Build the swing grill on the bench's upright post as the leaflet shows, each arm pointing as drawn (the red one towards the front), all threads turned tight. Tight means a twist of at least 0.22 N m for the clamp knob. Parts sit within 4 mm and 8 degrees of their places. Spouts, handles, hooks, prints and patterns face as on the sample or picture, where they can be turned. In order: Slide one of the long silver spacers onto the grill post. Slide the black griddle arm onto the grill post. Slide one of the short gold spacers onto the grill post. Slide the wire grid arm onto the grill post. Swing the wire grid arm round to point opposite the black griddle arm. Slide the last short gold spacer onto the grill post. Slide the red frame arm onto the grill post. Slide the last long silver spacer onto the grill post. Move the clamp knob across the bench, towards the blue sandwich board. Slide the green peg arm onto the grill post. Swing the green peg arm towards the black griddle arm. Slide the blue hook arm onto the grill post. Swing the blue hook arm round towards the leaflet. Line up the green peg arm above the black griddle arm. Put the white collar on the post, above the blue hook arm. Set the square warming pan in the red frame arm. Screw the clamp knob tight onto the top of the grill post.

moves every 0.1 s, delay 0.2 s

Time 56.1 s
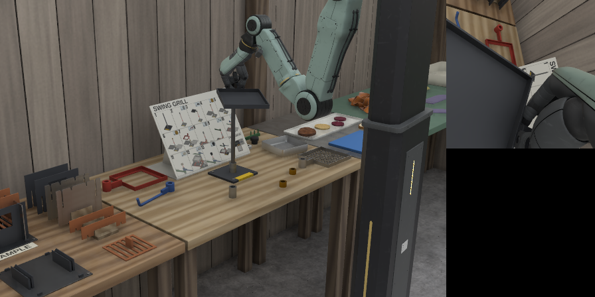C519 R519629794523594526403521511000t514551646i522564649m508554576r487540603e579624733

hold
R499498499497501500500
R498498499496503499500
R497499499496505498500
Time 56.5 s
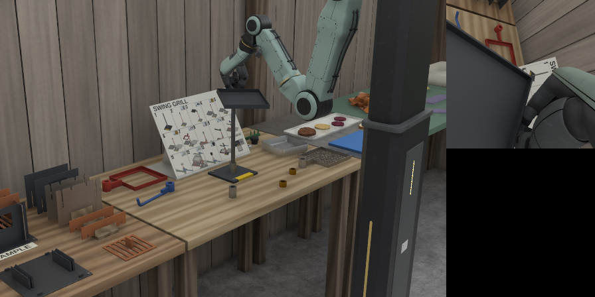C519 R519629794523594526403521511000t514551646i522564649m508554576r487540603e579624733

R497501498495506497500
R496502498494507496500
R496501498494507496500
R496500498495507497500
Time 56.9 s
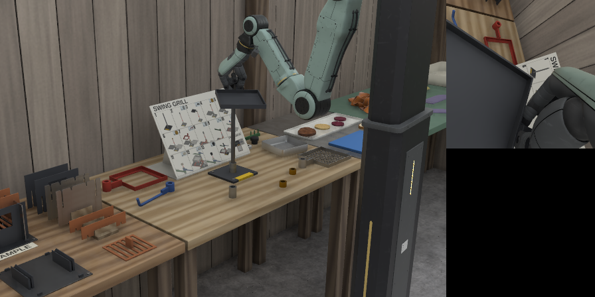C519 R518630794527594521404524517000t514551646i522564649m508554576r487540603e577624734

R497499499496505498500
R499499499496503499500
R500498499
hold
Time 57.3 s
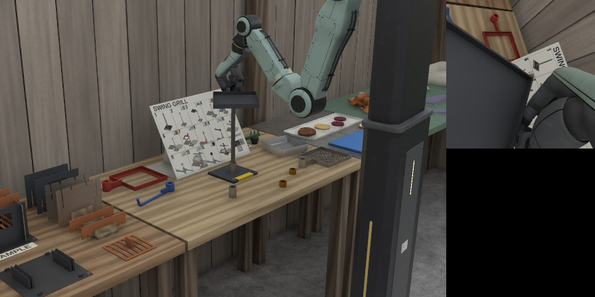C519 R517632793533593514408529525000t515551646i522564649m508554576r487540603e574623736

hold
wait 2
R499496499
hold
hold
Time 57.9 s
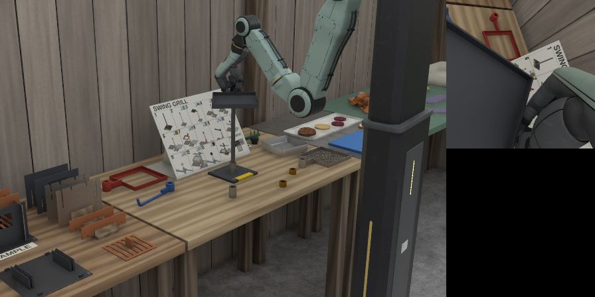C519 R517632793534593513408530526000t515551646i522564649m508554576r487540603e574623736

R500497500
hold
hold
R500498499
R500500499497500500500
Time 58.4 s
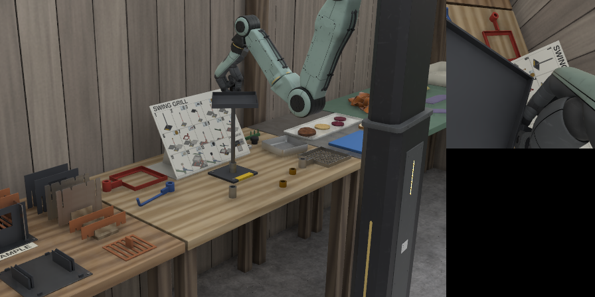C519 R516632793534593513408530526000t515551646i522564649m508554576r487540603e573623736

R500503499
R500505500
R500508500497500501500
R500509500496500501500
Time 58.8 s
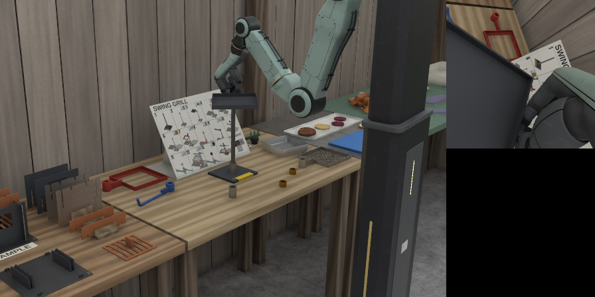C519 R516634793534593512408530525000t515551646i522564649m508554576r487540603e574623736

R501509500
R501508499497500500500
R500509499
R499511500498502500500
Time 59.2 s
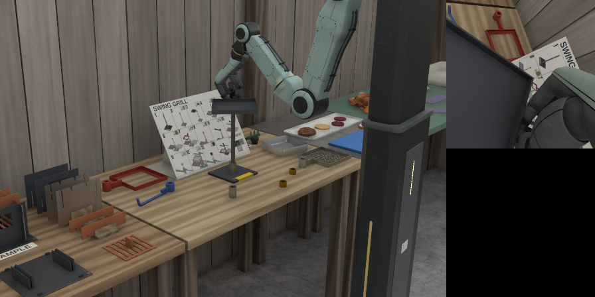C519 R516640793534594510408530525000t514551645i522564649m508554576r487540602e576624734

R498515500497504500500
R497518499497507500500
R496522500498510501500
R495526500498512501500
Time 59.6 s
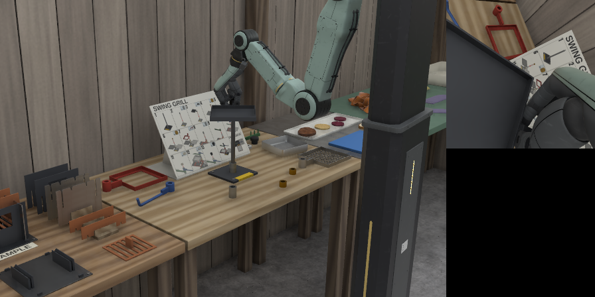C519 R516646794534594508409531528000t514551645i522564649m508554576r487540602e577624733

R494528501497513501500r500496500
R494529501497514501500r501493498
R495529502498514501500r501493498
R496531501498514501500r501495500
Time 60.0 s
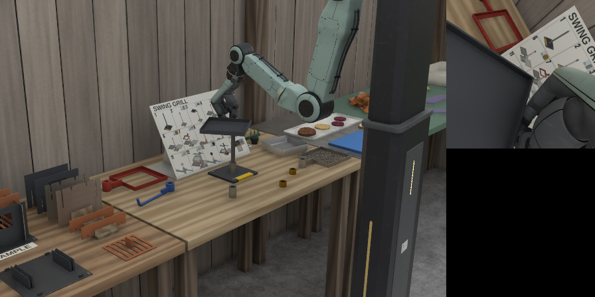C519 R513659794535594501416531544000t514551645i522564649m508554576r487538601e579625730

R497533501498514501500r500500504
R497533501498514501500i506471484r499506509
R497533502498514501500
R496531503499514501500r499507503
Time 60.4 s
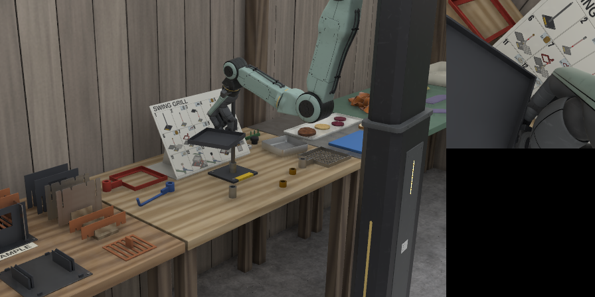C519 R510674795534593492428532562000t515552645i523561648m508554576r488531598e579625729

R495529504500514502500r499507502
R496528504499513502500r499507502
R496527504499513502500r500506506
R496526505499513502500t510527486r500506511
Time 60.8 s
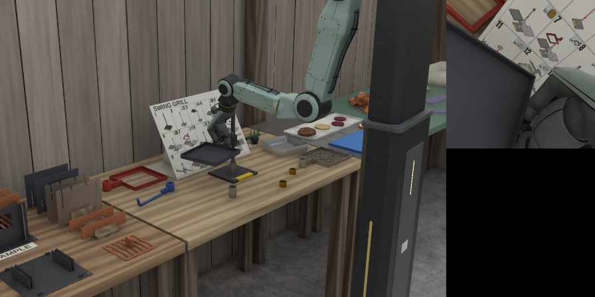C519 R508689795533593485442532575000t515553645i523562648m508554576r487535595e577624730

R497523505499510502500
R498519503500507501500
R499513502500504501500
R500507502499502502500
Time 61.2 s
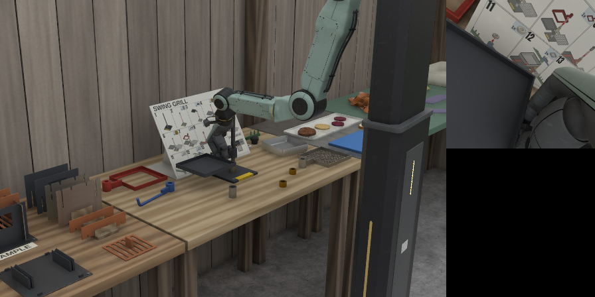C519 R506701797531593481455532583000t515553645i523562648m508554576r488536597e573623732

R500503502499501502500
R500501501
hold
hold
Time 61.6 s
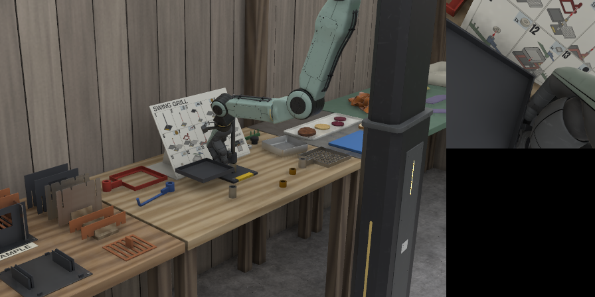C519 R506704797531593481456532584000t515553645i523562648m508554576r488536598e572623733

R501497501499500502500
hold
R501499501501500502500t507520490i504477489r499501503
Rt502506497i502493497r500501501
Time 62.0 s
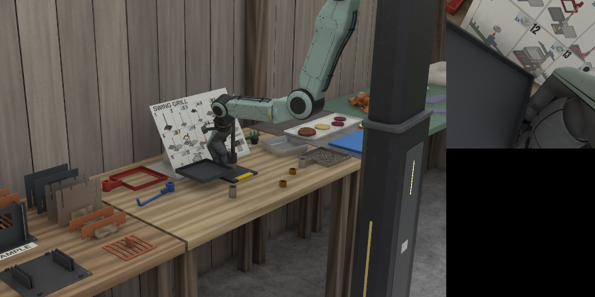C519 R506704797531593482456531584000t515553645i523562648m508554576r488536598e572623733

R502498502t499498499i500502500r500501501
R502497502t499498499i500503500
R503497502t500498499
Ri500501500
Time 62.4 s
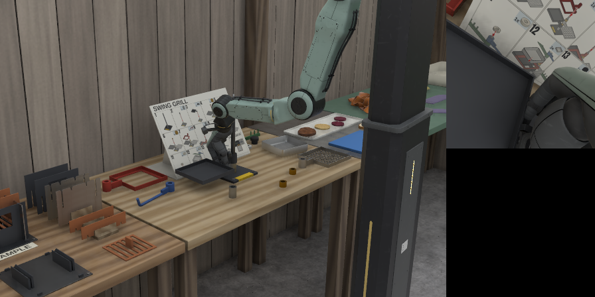C519 R506704797531594483456530585000t514551644i523564649m508554576r488536597e573623732

R504497502t502494502i499504501m500499503r500503494
R504496503t504489503i498510501m500497505r499507490
R504495503t504485504i497516501m500499508r499509487
R505493502t503485503i497515501m500500505r499510489
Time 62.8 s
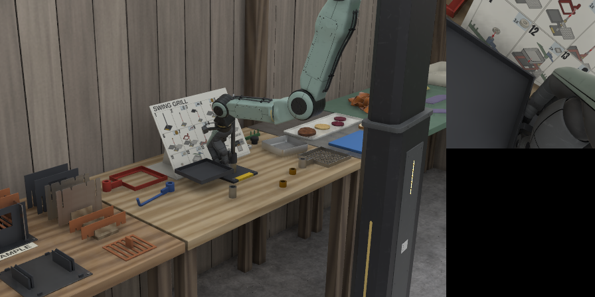C519 R506703797530594483456530585000t516545646i522571650m508552579r488539591e573623732

R504489500t502486502i498513501m500500503r499508493
R501482499t501487501i499510501m500500503r499505495
R499476498499499501500t501488500i500510500r500500499
R498475494499497502500t500490500i500508500m500500503
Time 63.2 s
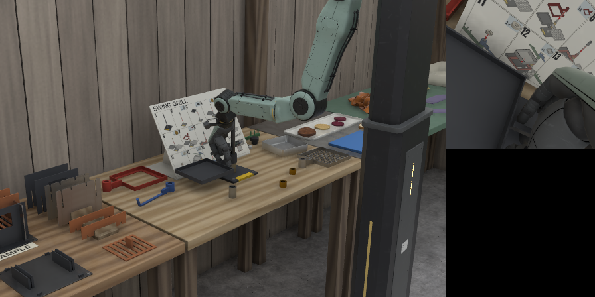C519 R507698798529594483456530585024t519527649i519589651m508552585r486550579e574624732

R497476489500495504500i500505499m500501504r500498501
R497480483500492507500
R499484478498490509500
R504489476497489511500
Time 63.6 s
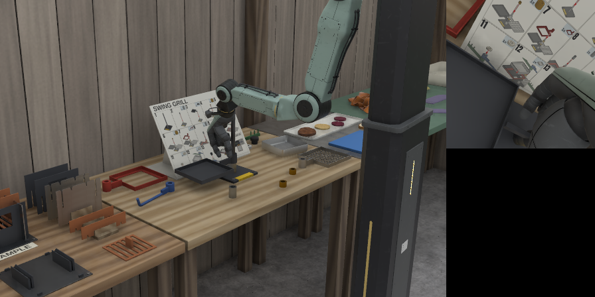C519 R506687793524596485447526581038t519517649i519596650m508552589r486548580e579625727

R509493477497489511500
R515498480496489511500i500499500
R521502484495489511500
R529506489493489511500
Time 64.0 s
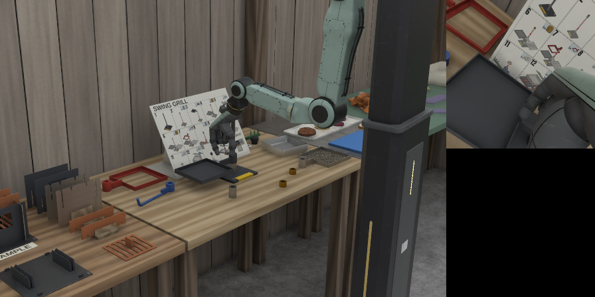C519 R507684784512598485432520571038t519517649i519597650m508553590r486548580e588627721

R535509494493490511500
R537510499494492511500
R537511502494494509500
R538512503494495507500
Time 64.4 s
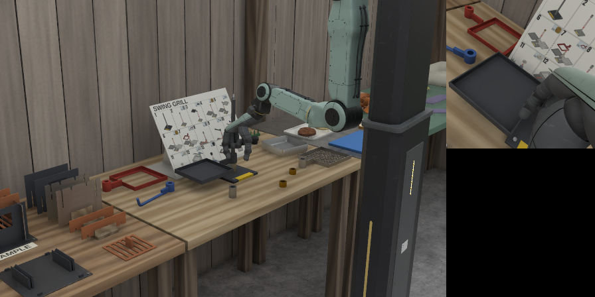C519 R522687780496597476418511556038t519517649i519596650m508553590r486548580e599627709

R539512504494496506500
R540512505495497506500
R541512506495497506500
R542512506495498505500
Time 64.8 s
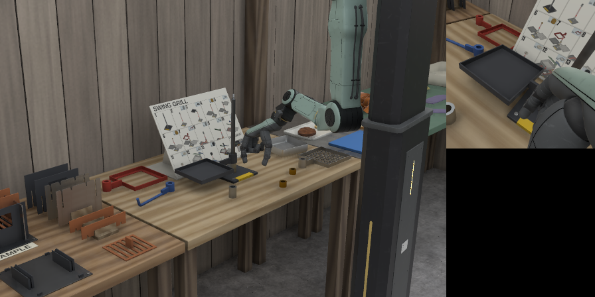C519 R537691781488594468414506551038t519517649i519596650m508553590r486548580e598627706

R542512506496499504500
R540511505496499503500
R535509504496500503500
R525506503
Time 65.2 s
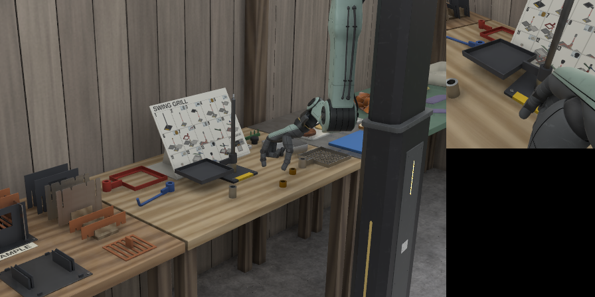C519 R555696783479590463413500549038t519517649i519596650m508553590r486548580e595627709

R514504501499499500500
R506502500499499499500
hold
hold
